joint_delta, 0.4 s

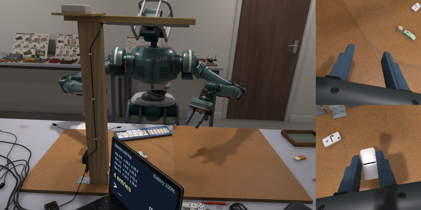R joints 58 53 -63 111 -139 72 54, 558 -238 101, 65 1 -76, 2 -100 0, 24. L joints 41 59 -37 116 -112 58 5, 523 207 155, 60 -47 -65, -62 -78 0, 44. Torso joints 305. Base. Camera 1583 71 646, -93 -2 -36, -3 100 3

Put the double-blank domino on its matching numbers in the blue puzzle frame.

R465546497620503490494497 L500500500500499501501500 B500500500
